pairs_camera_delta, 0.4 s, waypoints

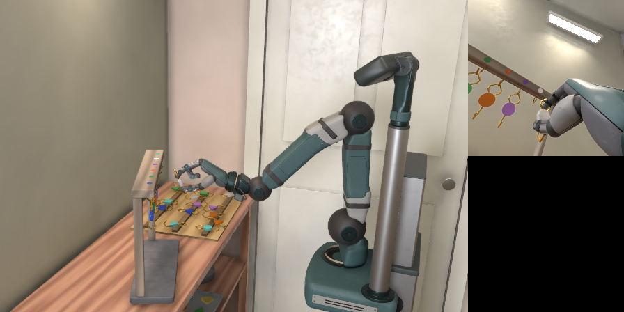R -157 76 1564, -92 39 4, -39 -92 -4, 14, tips 15 25 125, 16 66 125, 6 44 68. Base. Camera 798, 3 -95 -30

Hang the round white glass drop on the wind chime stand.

position x=-13 y=-4 z=-12 rotation rx=-0.2 ry=-1.9 rz=+1.7 grip=-14 thumb thumb_x=+0 thumb_y=+4 thumb_z=-1 index index_x=+0 index_y=-3 index_z=-1 middle middle_x=+0 middle_y=+0 middle_z=+0
